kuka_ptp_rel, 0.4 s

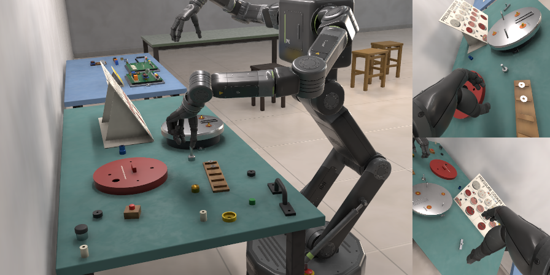R joints 73 83 -47 119 91 -78 16, 394 -346 358, 0 0 -100, 94 34 0, 96, tips 15 -12 123, 21 106 124, 4 106 125, -13 107 122, -28 104 102. L joints 62 44 -61 66 98 -66 -54, 563 265 117, 0 0 -100, -43 90 0, 40, tips 15 -19 124, 24 -74 126, 6 -75 125, -10 -40 66, -22 -39 60. Torso joints 350. Base. Camera 840 1576 609, -24 -91 -34, -96 27 -5

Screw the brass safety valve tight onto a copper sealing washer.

R: PTP_REL {A1 -0.03, A2 0.02, A3 -0.02, A4 -0.01, A5 0.00, A6 0.05, A7 -0.03}
L: PTP_REL {A1 -2.08, A2 0.38, A3 4.18, A4 -14.99, A5 3.28, A6 -2.26, A7 -13.27}
L: GRIP(34.8)
L: SET_thumb({thumb_x 0.0, thumb_y -2.0, thumb_z -0.5})
L: SET_index({index_x -0.5, index_y 1.4, index_z -0.5})
L: SET_middle({middle_x 0.0, middle_y 2.5, middle_z -0.5})
